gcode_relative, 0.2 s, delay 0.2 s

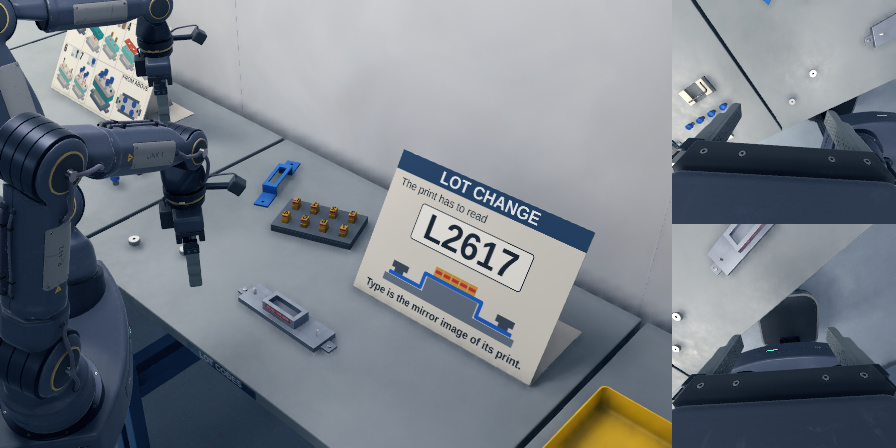R 308 12 229, 0 0 -100, 0 -100 0, 110. L 288 427 309, 0 0 -100, 0 -100 0, 110. Base. Camera 305 -1191 1150, 17 79 -58, 98 -21 0

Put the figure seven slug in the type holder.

T1 G91 G1 X0.3 Y0.1 Z-0.1
T2 G91 G1 X36.8 Y-12.2 Z-24.7 A0.3 B-0.3 C-3.6 S72.8
